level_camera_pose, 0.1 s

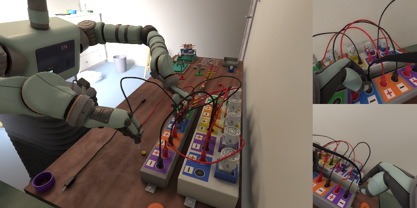R -51 275 326, 45 85 26, 85 -32 -42, 1, tips 12 29 104, 13 48 104, 6 37 53. L 74 355 501, -18 81 -56, -95 0 31, 2, tips 12 -28 104, 14 -48 106, 6 -38 53. Base. Camera 437, -1 51 86, 100 1 0
R487569331545585526585468458001t500500500i500500500m500500500 L518589375482581444405500531002t500500500i500500500m500500500 B500500500

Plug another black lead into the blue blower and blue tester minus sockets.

R487570331546585527584467457000t502508498i501493498m500501499 L518589375482581444405500531001t502490497i501510497
